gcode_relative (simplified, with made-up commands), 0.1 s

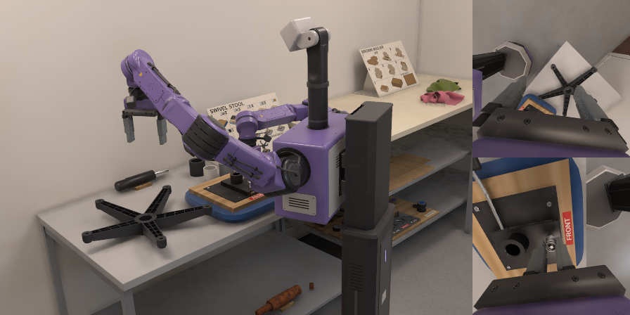R 394 -164 830, 0 0 -100, -94 34 0, 21. L 440 344 1134, 0 0 -100, 98 17 0, 94. Base. Camera -543 1492 1600, 48 -81 -34, -87 -49 -6

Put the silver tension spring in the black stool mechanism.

T1 G91 G1 X-0.7 Y0.2 Z-5.1 A0.0 B0.0 C0.0 S16.8
